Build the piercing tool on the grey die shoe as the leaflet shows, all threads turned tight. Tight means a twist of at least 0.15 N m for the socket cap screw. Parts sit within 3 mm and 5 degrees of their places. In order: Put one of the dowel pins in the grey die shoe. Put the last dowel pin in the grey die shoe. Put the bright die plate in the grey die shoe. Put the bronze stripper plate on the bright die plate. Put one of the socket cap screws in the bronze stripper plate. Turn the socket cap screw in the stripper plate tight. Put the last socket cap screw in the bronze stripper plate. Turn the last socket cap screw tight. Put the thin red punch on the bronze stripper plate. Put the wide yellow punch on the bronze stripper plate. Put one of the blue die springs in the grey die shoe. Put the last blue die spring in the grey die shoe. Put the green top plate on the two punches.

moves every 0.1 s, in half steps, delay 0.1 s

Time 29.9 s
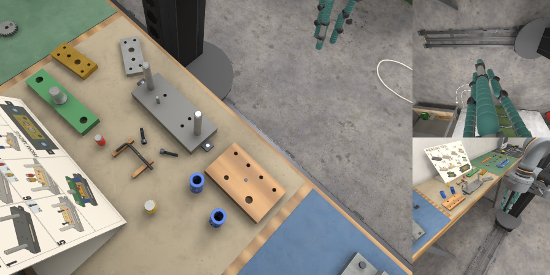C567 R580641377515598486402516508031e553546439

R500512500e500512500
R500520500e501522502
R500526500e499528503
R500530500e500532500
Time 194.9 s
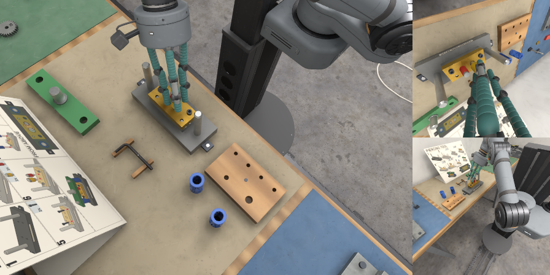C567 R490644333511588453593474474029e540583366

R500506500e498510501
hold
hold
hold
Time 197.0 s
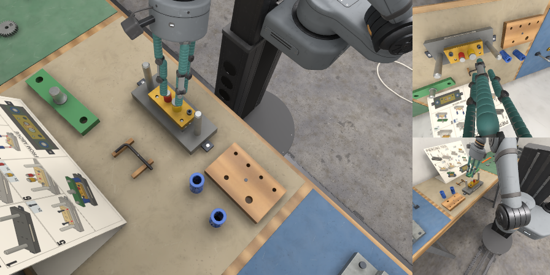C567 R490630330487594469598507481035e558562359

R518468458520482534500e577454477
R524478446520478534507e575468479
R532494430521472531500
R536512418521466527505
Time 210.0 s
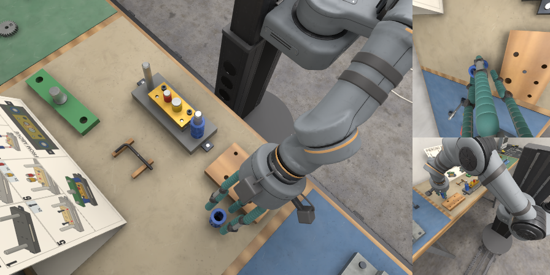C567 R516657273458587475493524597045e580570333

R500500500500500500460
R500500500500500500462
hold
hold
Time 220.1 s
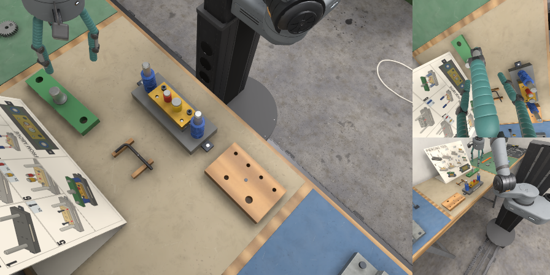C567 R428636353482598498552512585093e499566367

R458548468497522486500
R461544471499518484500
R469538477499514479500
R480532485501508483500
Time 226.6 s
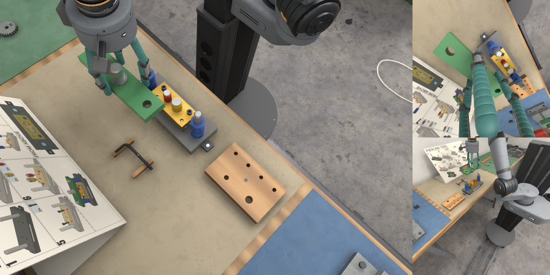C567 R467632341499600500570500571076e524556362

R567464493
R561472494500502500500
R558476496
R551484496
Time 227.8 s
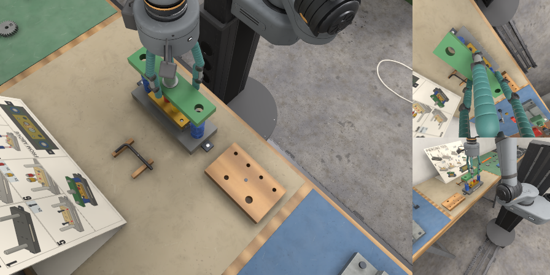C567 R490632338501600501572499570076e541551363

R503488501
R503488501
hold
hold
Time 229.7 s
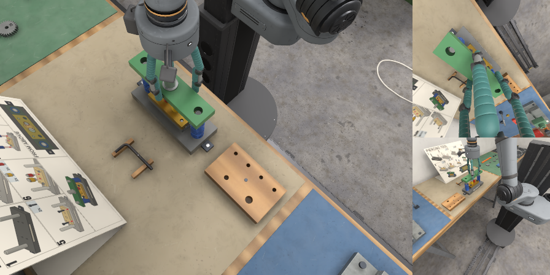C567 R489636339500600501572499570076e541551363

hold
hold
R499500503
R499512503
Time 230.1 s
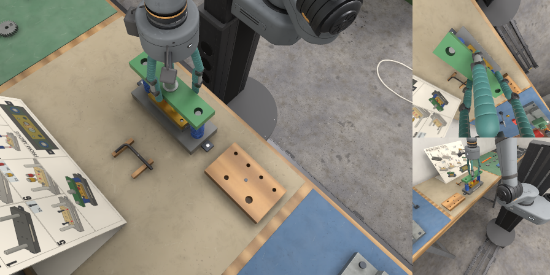C567 R489637339500600501572499569076e541552363

R499514503
R499510503
R499506503e499510498
R499506503
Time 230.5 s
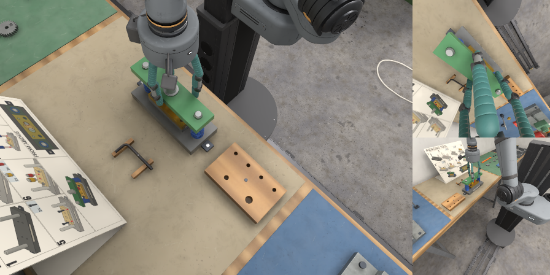C567 R489642339501600501572499569076e540553362

R501502502
R501508502500500500511
R501504502500500500500
hold
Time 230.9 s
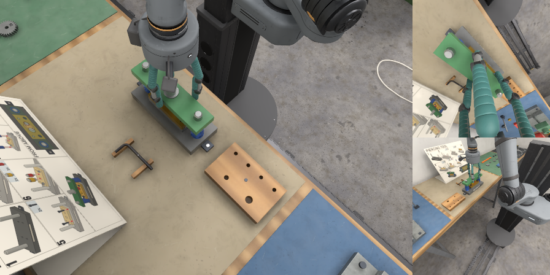C567 R489643339500600501572500569083e540554362

R502502499
hold
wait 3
R502500499
R502502499
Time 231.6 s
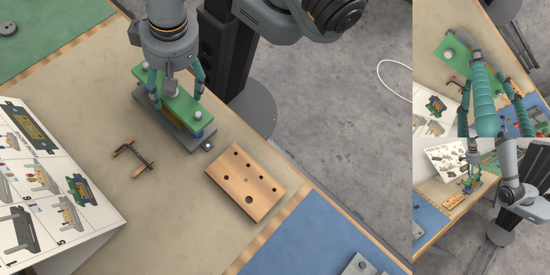C567 R489644339500600501572499569087e540554362

hold
hold
hold
R500482500
R500464500499500503500
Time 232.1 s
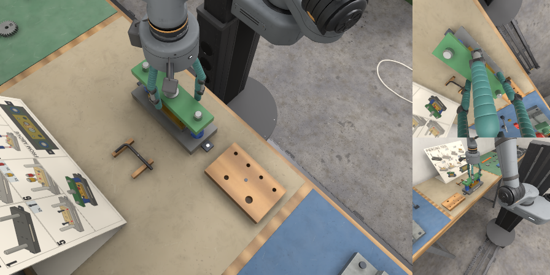C567 R489644339500600501572499569087e540554362

R503450501495500510500
R507442502491500518507
R512436504489500525500
R515438506488500527512
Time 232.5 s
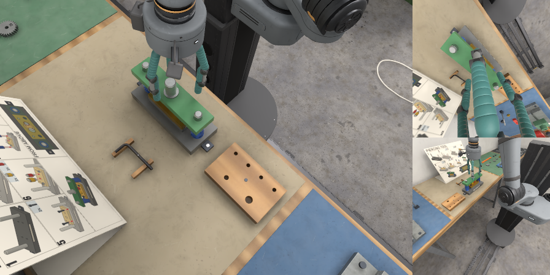C567 R490632339490599496571510569090e552549368

R517442507488500527500
R518446509489500525500
R515454506491500518500
R510464505496500512500
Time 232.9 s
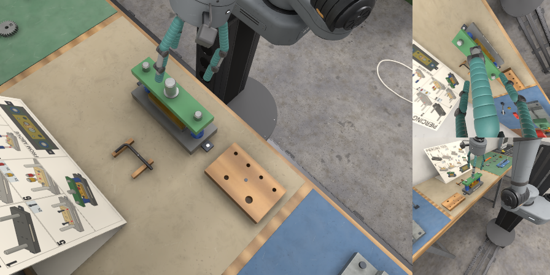C567 R494619341471595486567530567100e570545375

R505480503
hold
hold
hold
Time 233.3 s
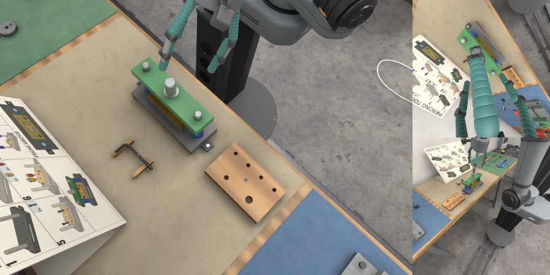C567 R495616342468593485566533567099e572544377

hold
hold
hold
hold
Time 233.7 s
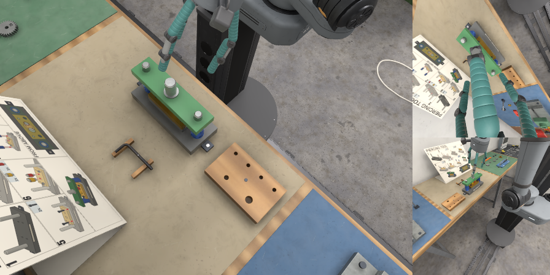C567 R495616341468594486566533567100e572544377

hold
hold
hold
hold
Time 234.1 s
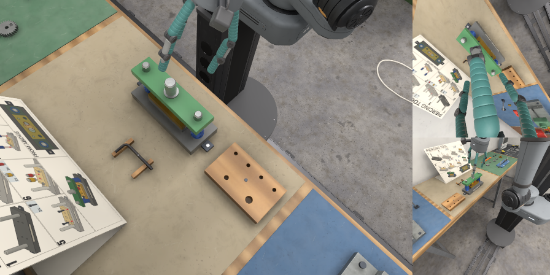C567 R495616341468594486566533567100e572544377

done
